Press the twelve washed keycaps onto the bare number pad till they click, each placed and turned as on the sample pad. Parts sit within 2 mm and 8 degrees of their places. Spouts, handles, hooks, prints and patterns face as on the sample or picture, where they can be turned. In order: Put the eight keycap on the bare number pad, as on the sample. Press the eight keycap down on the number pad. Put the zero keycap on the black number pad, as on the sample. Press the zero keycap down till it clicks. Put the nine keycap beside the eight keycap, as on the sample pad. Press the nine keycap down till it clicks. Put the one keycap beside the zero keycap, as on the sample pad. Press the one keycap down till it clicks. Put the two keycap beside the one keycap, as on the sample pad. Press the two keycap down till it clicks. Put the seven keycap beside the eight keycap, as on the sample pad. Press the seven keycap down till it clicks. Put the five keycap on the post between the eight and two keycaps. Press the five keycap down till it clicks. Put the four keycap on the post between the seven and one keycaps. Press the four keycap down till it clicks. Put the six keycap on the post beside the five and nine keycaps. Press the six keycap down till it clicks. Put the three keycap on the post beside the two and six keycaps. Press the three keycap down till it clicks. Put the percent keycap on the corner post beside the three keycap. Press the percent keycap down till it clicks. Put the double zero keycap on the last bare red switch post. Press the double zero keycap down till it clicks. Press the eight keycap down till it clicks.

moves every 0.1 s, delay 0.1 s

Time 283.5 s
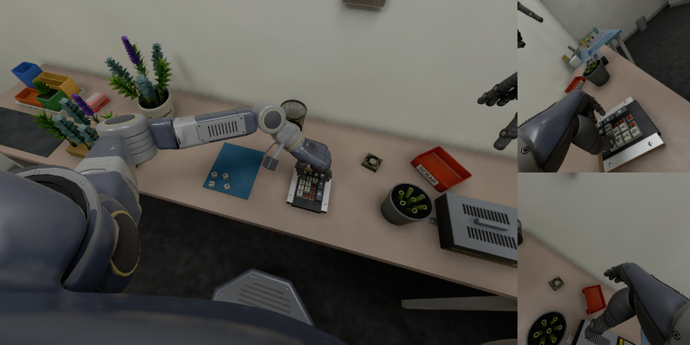C560 R609578323500600500530500596096t515488623i521606624m504606625r487607622l472604602e625573239 L538639326516599495405517527026t515482624i515425625m506457574r490460566l479461560e430591321 E517559

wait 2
L499503499
L500506498
L500508498e502502500
L499508499
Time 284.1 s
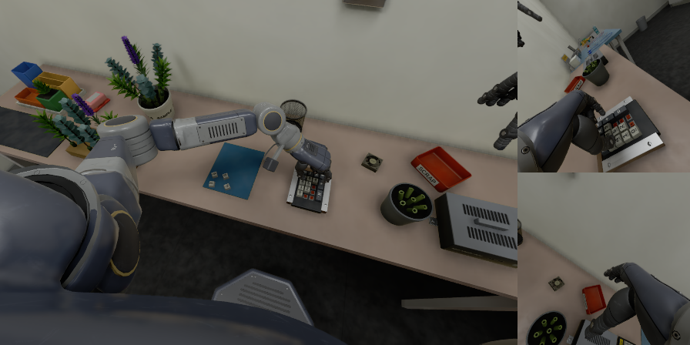C560 R609578323500600500530500596096t515488623i521606624m504606625r487607622l472604602e625573239 L538640326516599495405517527026t515482624i515425625m506457574r490460566l479461560e431592321 E517559

L499510500
L499512499
L499516498
L499518499
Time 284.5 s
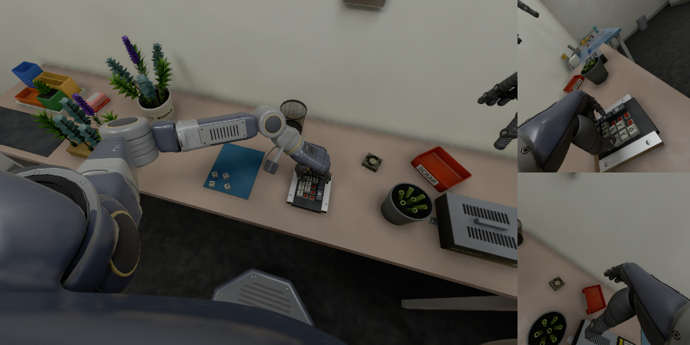C560 R610577323500600500530500596096t515488623i521606624m504606625r487607622l472604602e625573240 L539643326516599496405517527026t515481624i515425625m506457574r490460566l479461560e431593321 E517559

L500520499
L501522499
hold
Lt498504502
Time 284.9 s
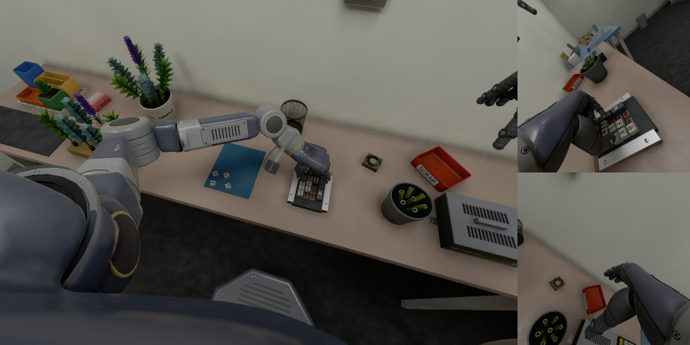C560 R610577323500600500530500596096t515488623i521606624m504606625r487607622l472604602e626573241 L539643328515599496405515527024t516480623i515425625m506457574r490460566l479461560e433593322 E517559

Lt498504503
Lt498505503
L500518497t498502502i500504500
L500506497t498493501i500511500e497505496
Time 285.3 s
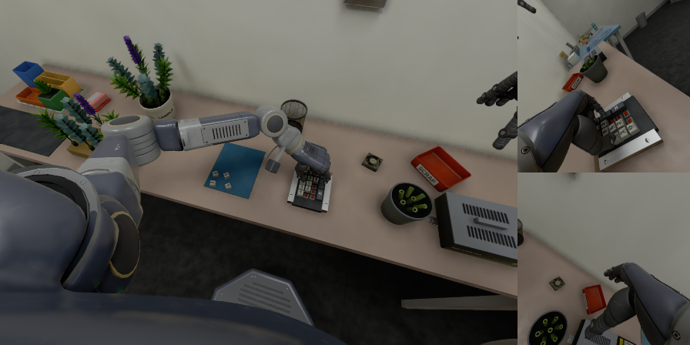C560 R610577323500600500530500596096t515488623i521606624m504606625r487607622l472604602e626573241 L539643328514599496405515527024t516479623i515425625m506457574r490460566l479461560e433592322 E517559

L499492497t499501501i500501500e494498499
L491484499499498497500t500497500i501503500m500500498r500500499l500500498
L478481501500494499500t500496499i500503499m500500497r500500497
L459485503501491501500i500505499l500500497
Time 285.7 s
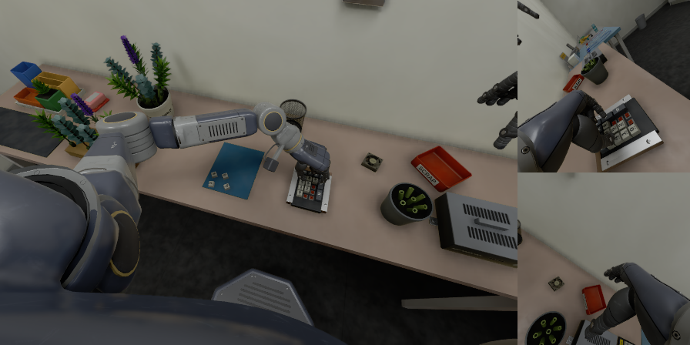C560 R609578323500600500530501596096t515488623i521606624m504606625r487607622l472604602e624573239 L536640326514599496405515526020t515478624i515429625m506457574r490460566l479461559e429590321 E517559

L445490505501488502500t500498500i500502500m500500502r500500502l500500501e452491479
L440495508500486503500t500498501i500502501e449490473
L440498509500486504500t500498501i500502501e453491468
L440501508500486505500t500501500i499500500e457492464
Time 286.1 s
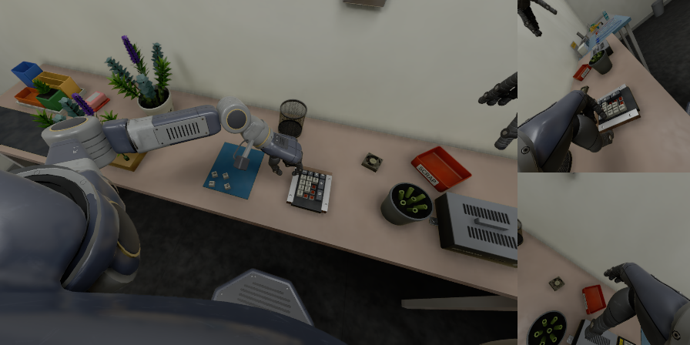C560 R610577323500600500530500595096t515488623i521606624m504606625r487607622l472604602e625573240 L516635329512599499401512509014t515474624i515433625m506457573r490460565l479461559e410586313 E517559

L440503508499486505500t500496499i500504499m500500499r500500498l500500499e461492461
L441504508499486504500t500499500i500501500m500499500r499500500l500500501e467492460
L441506508499486504500t500496499i500504499m500500499r500500499l500500499e472493459
L441511508499486504500m500500498r500500498l500500498e477495459
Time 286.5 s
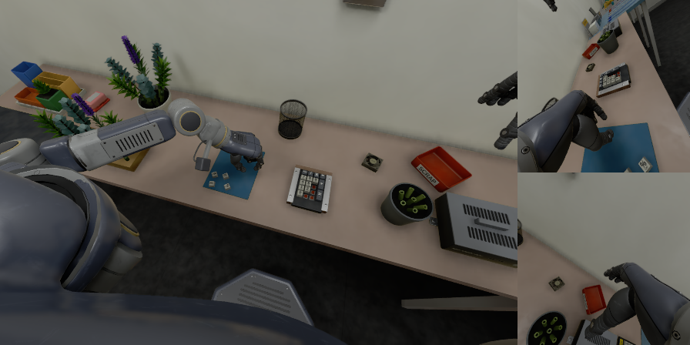C560 R610577323500600500530500596096t515488623i521606624m504606625r487607622l472604602e625573239 L489636333506600501401506488010t515471624i515436625m506457574r490460565l479461559e392583295 E517559

L445515508499487504500i500503499m500500497r500500497e483497463
L461516505500491503500t500499500m500500497l501500498
L478515503500495502500r500499498
L491509501
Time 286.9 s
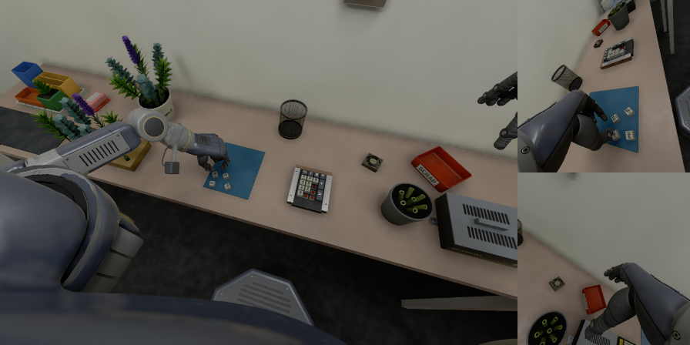C560 R610577323500600500530500596096t515488623i521606624m504606625r487607622l472604602e625573240 L467642336501600500405501469006t515469623i516439624m507456571r490460563l479461557e385582278 E517559

L498503500500499501500m500500499l500499499
L500500499t500502501i500497501m500500502r500500502l500500502
Ll500501503
hold
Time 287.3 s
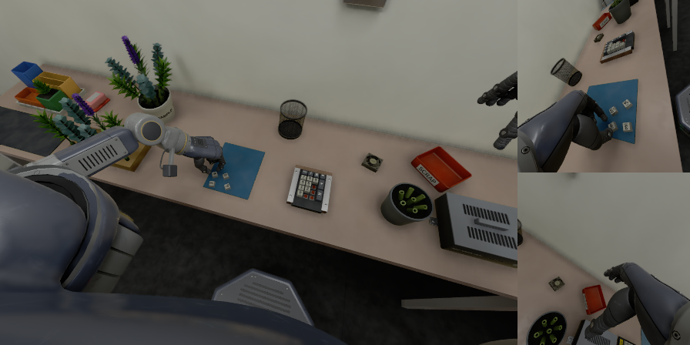C560 R610577323500600500530500596096t515488623i521606624m504606625r487607622l472604602e625573239 L464645337500600500406500467006t515469624i516439624m507456570r490459562l479460556e384583277 E517559

Lm500500502r500500502l500500502
Li499499500
Lm500500502
L500500499r500501501
L499502498
L499504498
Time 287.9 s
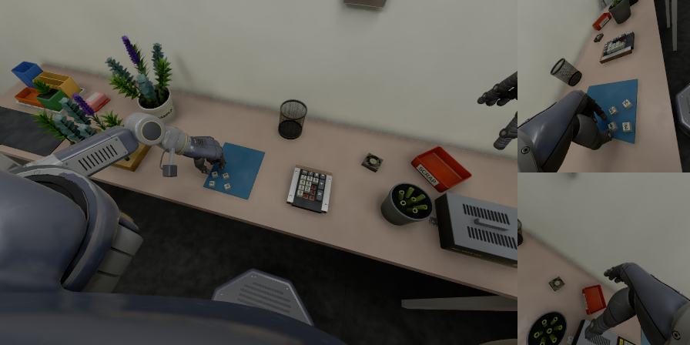C560 R610577323500600500530500596096t515488623i521606624m504606625r487607622l472604602e625573239 L464645337500600500406500467010t515471624i515435625m507457574r490459565l479461560e384583277 E517559

L499506498
L499508499
L499507499
L500505499
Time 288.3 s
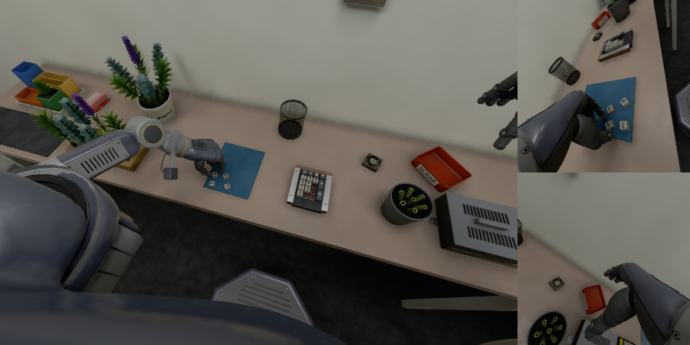C560 R610577323500600500530500596096t515488623i521606624m504606625r487607622l472604602e625573240 L464648336500600500406500467010t515471624i515435625m507457574r490460566l479461560e385584276 E517559

hold
hold
hold
Lt500495500i501504500
hold
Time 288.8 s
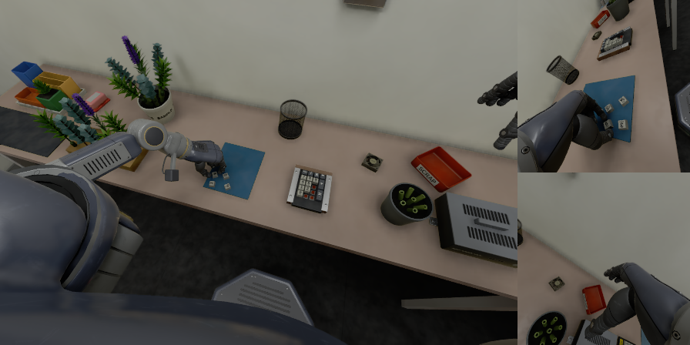C560 R610577323500600500530500596096t515488623i521606624m504606625r487607622l472604602e625573240 L464649336500600500406500467010t515471624i515435625m507457574r490460566l479461560e385585276 E517559

Lt500495500i501504500
Lt500495500i500504500
Lt500498499i500501499
Lt500497499i500503499m500500498r500500498l500500498
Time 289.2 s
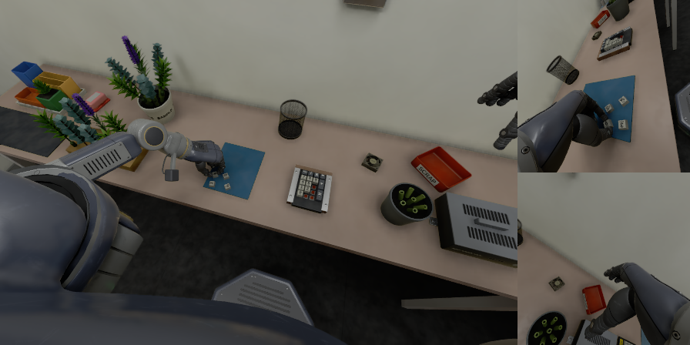C560 R610577323500600500530500596096t515488623i521606624m504606625r487607622l472604602e625573239 L464649336500600500406500467003t515466625i516439626m507457574r490460566l479461560e385585276 E517559

L504494498500499500500t500495499i500505499m500500497r500500497
L511484497500496499500t500495499l500500497
L524478495501491498500m500500497r500499498
L542479492501485498500e508508517
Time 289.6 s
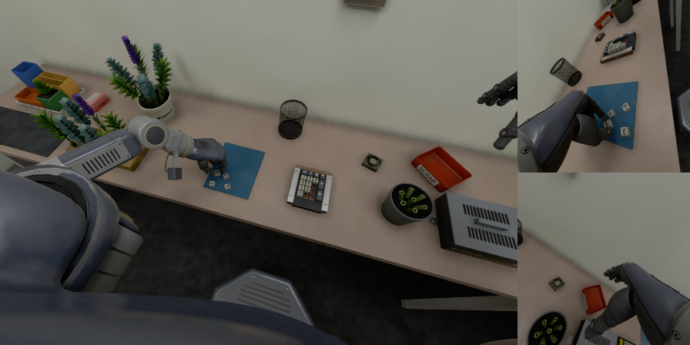C560 R610577323500600500530500596096t515488623i521606624m504606625r487607622l472604602e625573239 L467645336501600500407501463003t515465625i515439626m507457571r490460563l478461557e385584276 E517559

L555483490501481498500e520525525
L560487489502479497500e533541527
L561491489503477497500
L561494490503476497500
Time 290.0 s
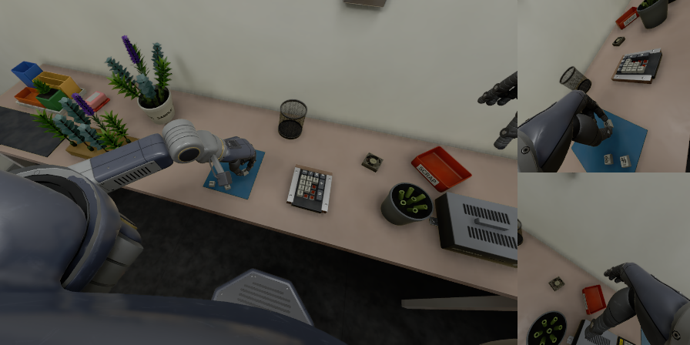C560 R610577323500600500530500596096t515488623i521606624m504606625r487607622l472604602e625573240 L492638332504600503421505439003t515465625i515440626m507456570r490459563l478461557e393594286 E517559

L559496491503477497500
L553499491503480498500
L548501491503482498500e567528511
L547503491503482498500e565518510
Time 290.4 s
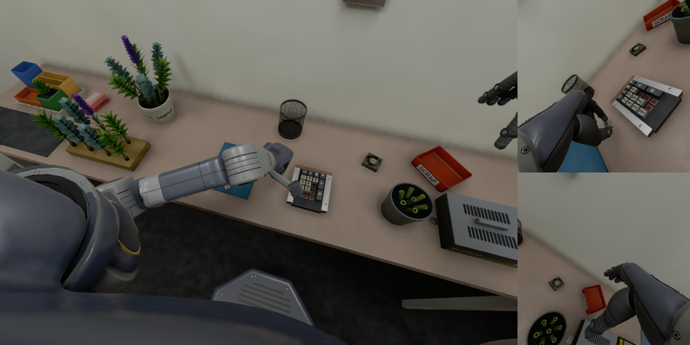C560 R609577323500600500530500596096t515488623i521606624m504606625r487607622l472604602e625573240 L516636328506599508445510417003t515465625i515440626m507456570r490459563l478461557e421614297 E517559

L547504491503483499500e564507514
L544505491504484499500e559499514
L535507492503488499500
L523507494502493499500
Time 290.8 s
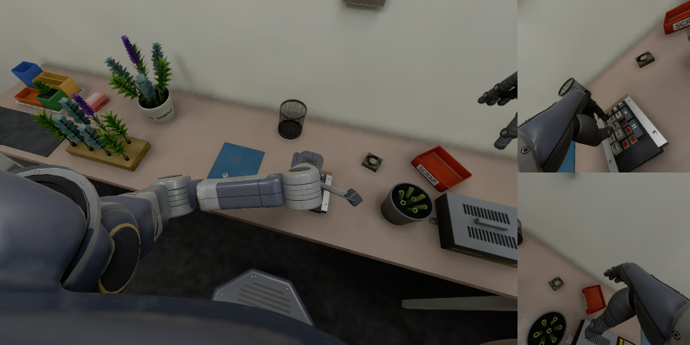C560 R609577323500600500530500595096t515488623i521606624m504606625r487607622l472604602e625573240 L536639325504599514468514406003t515465625i515440626m507456570r490459563l478461557e448618302 E517559

L510504497501497499500
hold
hold
hold
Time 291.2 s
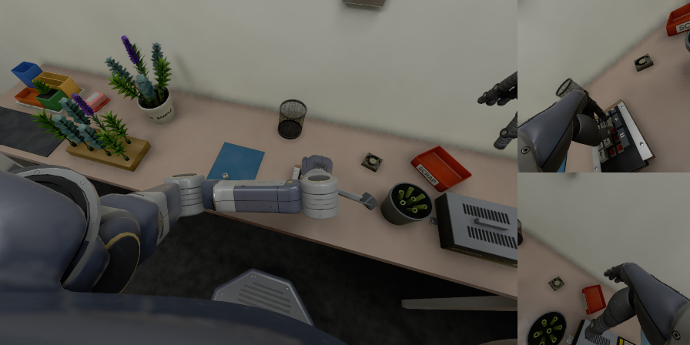C560 R609577323500600500530500596096t515488623i521606624m504606625r487607622l472604602e625573240 L540640324504599515473516405003t515465625i515440626m507456570r490459563l478461557e456618303 E517559

hold
L498500497500498500500
L498501496500497500500
L498505498
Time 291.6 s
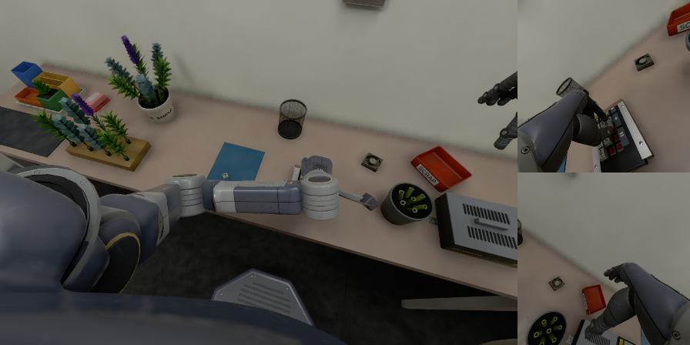C560 R609577323500600500530500596096t515488623i521606624m504606625r487607622l472604602e625573239 L540641324504599515474516405003t515465625i515440626m507456570r490459563l478461557e456618302 E517559

L498508499
L499507500
L499505500
hold
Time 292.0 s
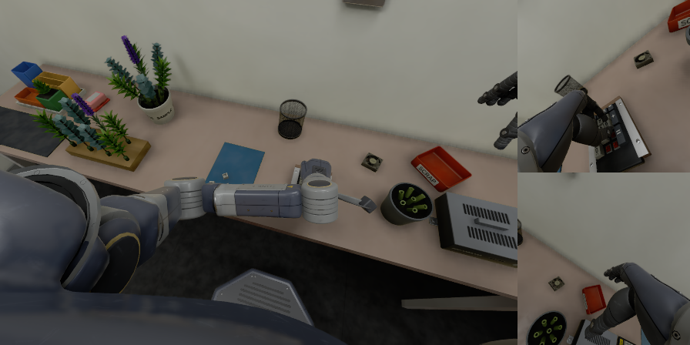C560 R609577323500600500530500596096t515488623i521606624m504606625r487607622l472604602e625573240 L540643323504599515475516404003t515465625i515440626m507456570r490459563l478461557e456619301 E517559

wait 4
L498500499
hold
hold
Lt500497499i501504499r500500499l500499499
Lt500499500i500501500l500500499
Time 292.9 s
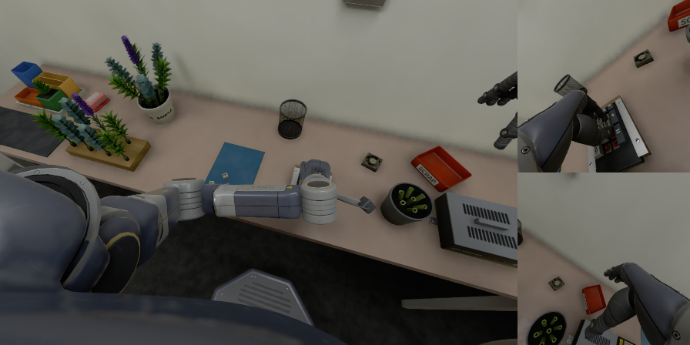C560 R609577323500600500530500596096t515488623i521606624m504606625r487607622l472604602e625573240 L540644323504599515475516404002t515465625i515440626m507456570r490459563l478461557e455619301 E517559

Lt500501500i500499500r500500501l500501500
Lt500502500i500498500r500500501l500501501
Lt500504500i500497500
Lt500506500i499496500
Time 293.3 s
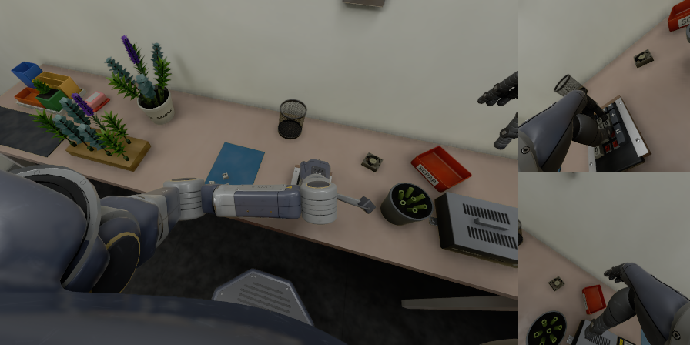C560 R609577323500600500530500596096t515488623i521606624m504606625r487607622l472604602e625573240 L540644323504599515475516404004t515466624i516438626m507456570r490459563l478461557e455619301 E517559

Lt500515500i499488499m500500502r500500501l501500501
Lt500519500i500483499r500500502l501500502
Lt500514500i500484499
Lt500505500i500489499m499500503r500500502
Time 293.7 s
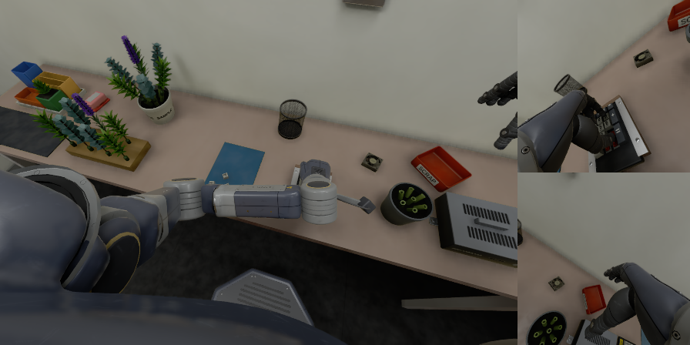C560 R609577323500600500530500596096t515488623i521606624m504606625r487607622l472604602e625573240 L540644323504599515475516404026t515481624i515424625m507456572r490459564l479461558e455619301 E517559

L499499500t500501500i499500500l500500501
L499494501i500505501r500501501
L499489503i500506501
L500487510501501500500t500499500
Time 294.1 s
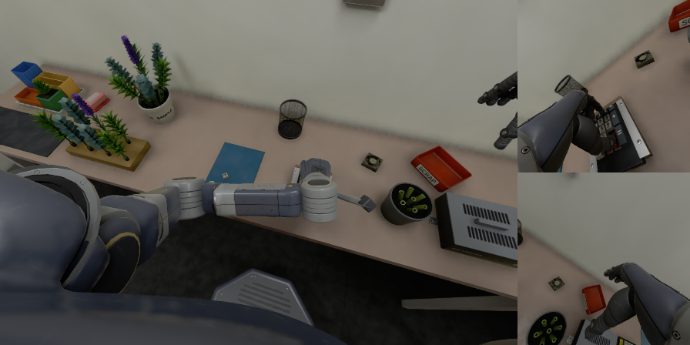C560 R609577323500600500530500596096t515488623i521606624m504606625r487607622l472604602e625573240 L540643324504599515475515404029t515483624i515421625m506456574r490459566l479461559e456619301 E517559

L501487516501502500500
L500492516i500501500e498493509
L499498511500501499500e497495506
L499500505
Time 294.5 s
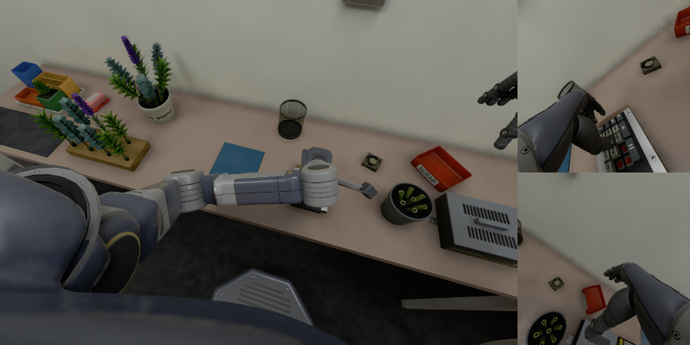C560 R609577323500600500530500596096t515488623i521606624m504606625r487607622l472604602e625573240 L540639330504599516473516405027t515482624i515424626m506457574r490460566l479461559e456616304 E517559

hold
hold
hold
hold
L500503499
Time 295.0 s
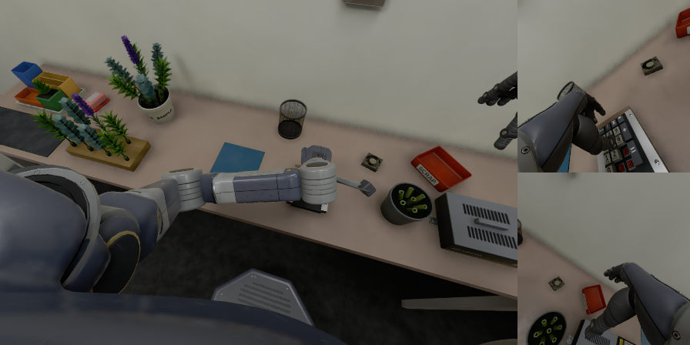C560 R609577323500600500530500596096t515488623i521606624m504606625r487607622l472604602e625573239 L540639331505599516473516405027t515482624i515424626m506457574r490460566l479461559e455616305 E517559

L501506499
L500507499
L499508500
L498510500
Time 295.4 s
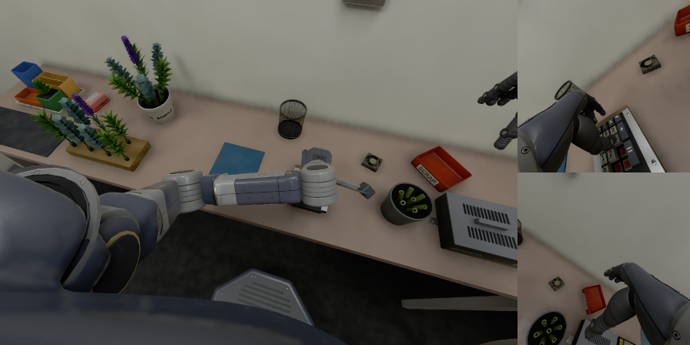C560 R609577323500600500530500596096t515488623i521606624m504606625r487607622l472604602e625573239 L541641331505599516473516405027t515482624i515424626m506457574r490460566l479461559e455616304 E517559

L499512499
L499515499
L498518501
L498520502t500504502
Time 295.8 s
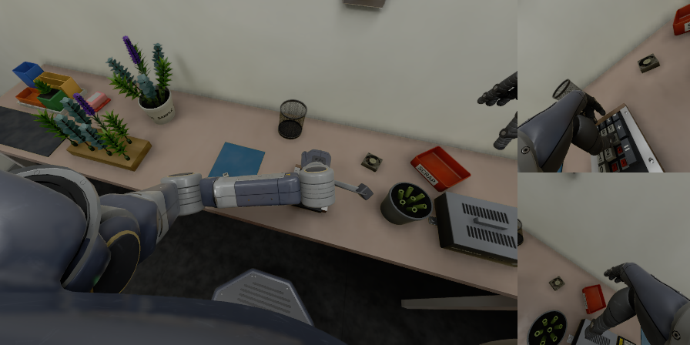C560 R610577323500600500530500596096t515488623i521606624m504606625r487607622l472604602e625573241 L542643332506599515472516405023t515478623i515424626m506457574r490460566l479461559e455618304 E517559

L499521502t500505502
Lt500506503
L498521503t500507503
Lt501508503
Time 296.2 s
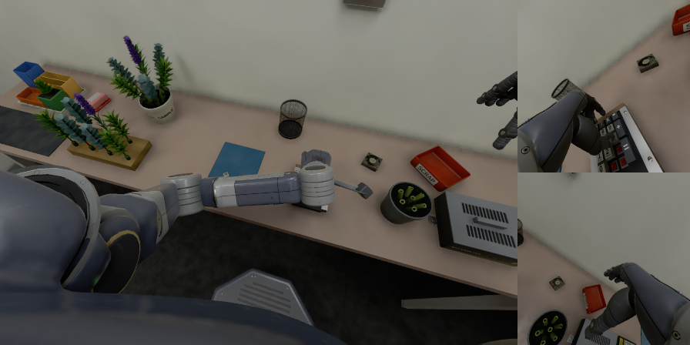C560 R610577324500600500530500596096t515488623i521606624m504606625r487607622l472604602e625573241 L542643332506599514472515405022t514478623i515424626m506457574r490460566l479461559e455618304 E517559

Lt501509503
L498519502t501503502i500505500
L498506502t500497501i500509500
L497492502502500502500t500499500i500505500m500500499r500500499l500499499e501496506
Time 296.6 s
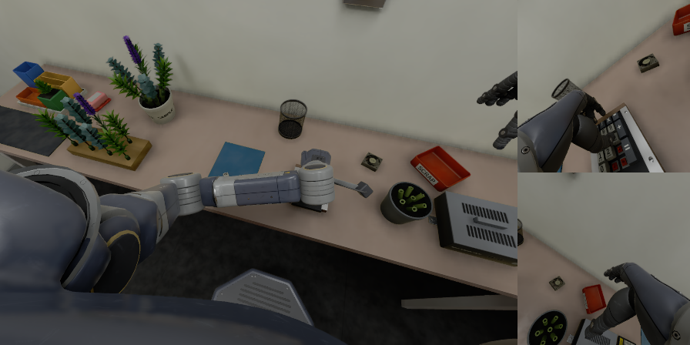C560 R610577323500600500530500596096t515488623i521606624m504606625r487607622l472604602e625573241 L542643332506599513472515405021t515477624i515426626m506457574r490460566l479461559e455618304 E517559

L490484502502504501500t499497499i500504499m500500497r500500498l500499498e490496505
L478482500501510500500t500495499i500504499r500500497e474501497
L462487496499517500500m500500497l500500498e457514475
L452491496498523501500t500499500i500501500m500500503r500500502l500501502e452524452
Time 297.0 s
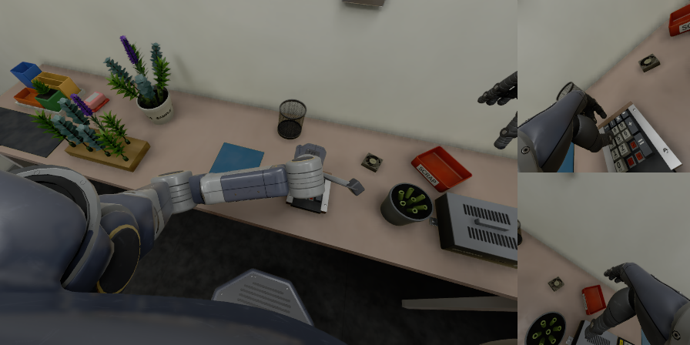C560 R609577323500600500530500596096t515488623i521606624m504606625r487607622l472604602e624573239 L534637331505599513462514408014t515473624i515433625m506456571r491460564l478460557e449617303 E517559

L449494497498524501500t500501500i500499500m500500503e461525439
L450496499498524502500i500498501e476520438
L450498501498525502500t500499500i500501500e487514446
L448500501499526502500t500498500i500503500m500500499r500499498l501499499
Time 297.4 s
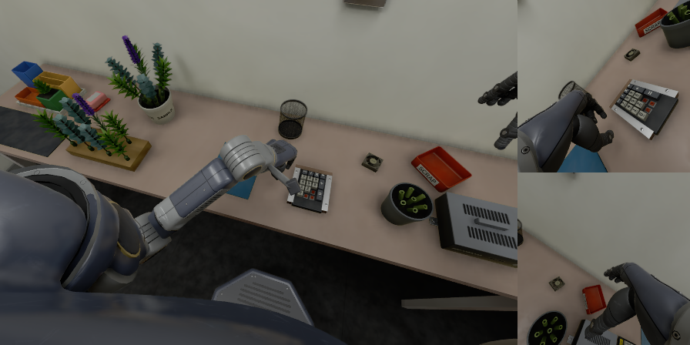C560 R610577323500600500530500596096t515488623i521606624m504606625r487607622l472604602e625573240 L514635330508599507432510428014t515473624i515432625m506457574r491460566l478461559e434627279 E517559

L445502499499526503500t500497500m500500497r500500497l501499498
L444504498499527504500t500501500i499500500m500499500r499500500l501500500
L443506498498527504500t500500501i500501500m500500502l500500501
L443508499498527504500t500498500i500503500m500500501r499500500l500500499
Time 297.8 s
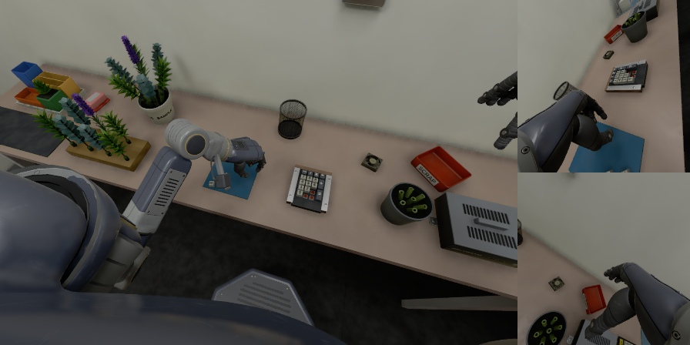C560 R610577323500600500530500596096t515488623i521606624m504606625r487607622l472604602e625573240 L491636329506600503409507460012t515472624i515434625m506456572r490460565l479461559e424627268 E517559

L444511499499527504500t500501500i500499500m500500501r500500501l500500501
L445513498499526504500t500497499i500503499m500500499r501500500l500500499
L457515498499520504500t499500500i499500500m500500501r500500501l500500501
L473516499500513503500t500499500
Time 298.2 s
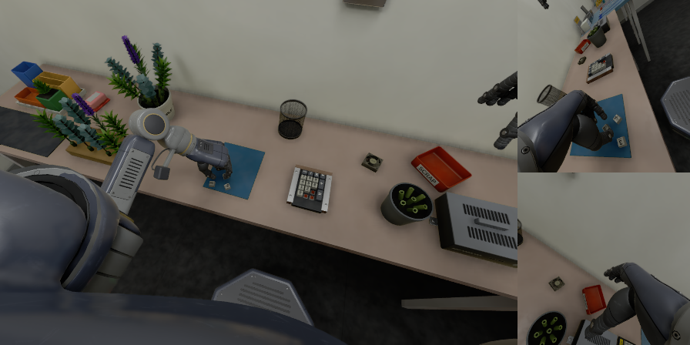C560 R610577323500600500530500596096t515488623i521606624m504606625r487607622l472604602e625573240 L470640328503600500400503494011t515471624i516435625m506457573r490460565l479461559e412620268 E517559

L487511499500507502500r500500501
hold
L499501499
hold
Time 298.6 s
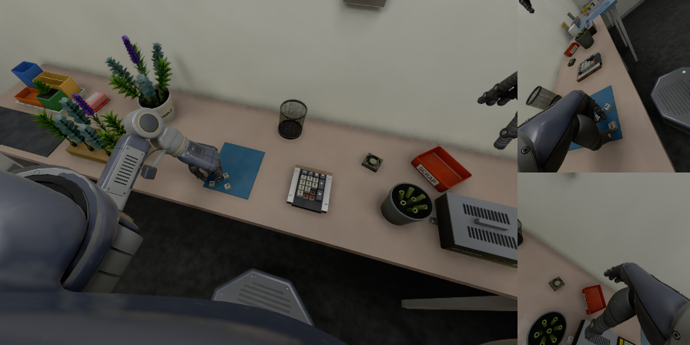C560 R610577323500600500530500596096t515488623i521606624m504606625r487607622l472604602e625573240 L463644328500600500400500506010t515470624i515435625m506457574r490460566l478461559e409619267 E517559

L500500499
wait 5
L500500499
hold
hold
L500501498
L500503498
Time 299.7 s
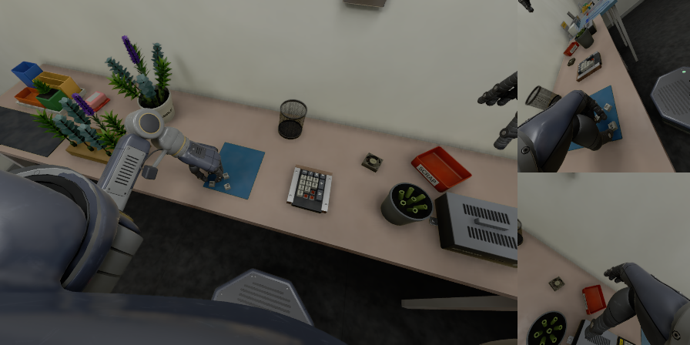C560 R610577323500600500530500596096t515488623i521606624m504606625r487607622l472604602e625573240 L463645328500600500400500506010t515470624i515435625m506457574r490460566l478461559e409619267 E517559

L499506498
L499508498e499500497
L500507499
L499505500
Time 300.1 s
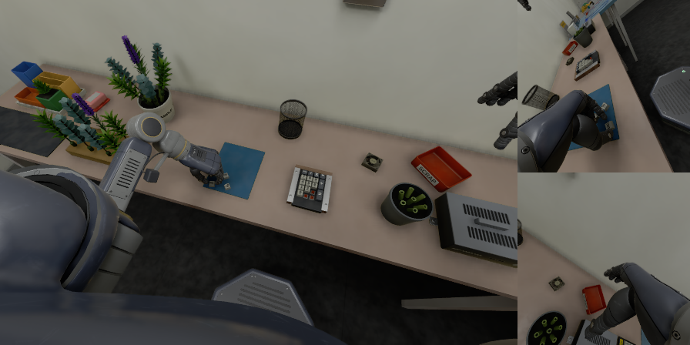C560 R610577323500600500530500596096t515488623i521606624m504606625r487607622l472604602e625573240 L463648328500600500400500506010t515470624i515435625m506457574r490460566l478461559e410619266 E517559

hold
hold
hold
Lt500496500i501505500
hold
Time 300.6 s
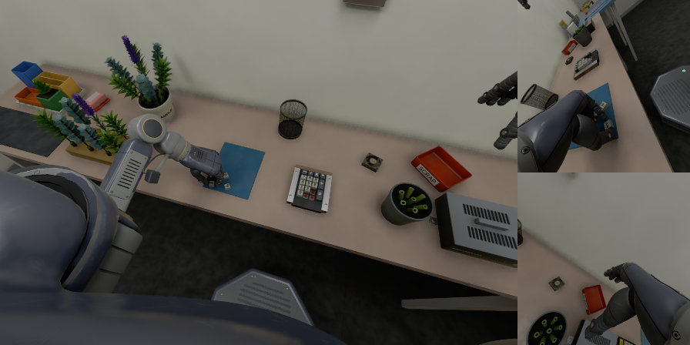C560 R610577323500600500530500596096t515488623i521606624m504606625r487607622l472604602e625573240 L463649328500600500400500506009t515470624i515435625m506457574r490460566l478461559e410619266 E517559

L500500499i501505500
Lt500497500i500505500
Lt500499500i500502500
Lt500498499i500503499m500500498r500500498l500500499
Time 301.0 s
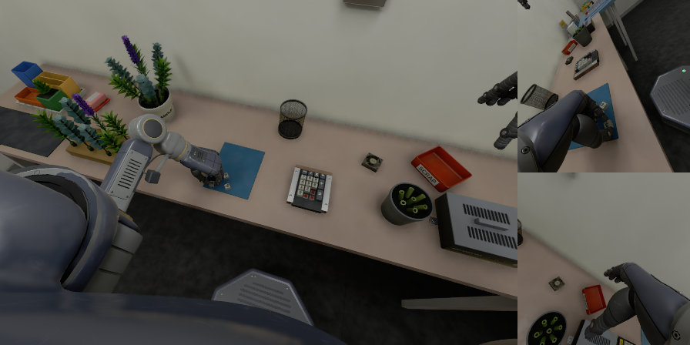C560 R610577323500600500530500596096t515488623i521606624m504606625r487607622l472604602e625573240 L463649328500600500400500506004t515467624i516440626m506457574r490460566l478461559e410619266 E517559

L503494499500503500500t500495499i500504499m500500497r500500497l500500498
L509485498500506500500l501500497
L519481497500513501500m500500497r500499498
L530481496501520502500i501505498r500499498
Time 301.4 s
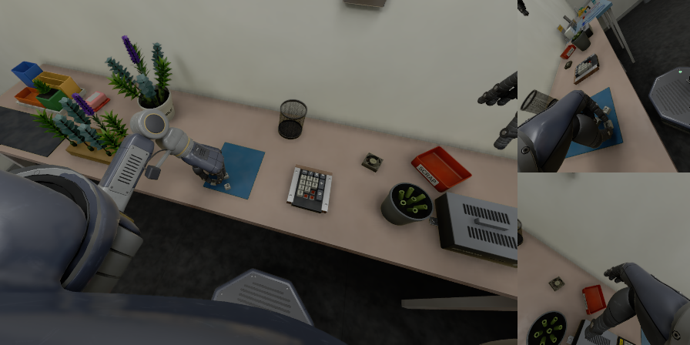C560 R610577323500600500530500596096t515488623i521606624m504606625r487607622l472604602e625573240 L466645328500600500401500513003t515467624i516441626m506456572r490460563l479461557e409618269 E517559

L537485495501525502500
L540489494501527502500
L540492494501527502500
L539494494501526501500e521482547
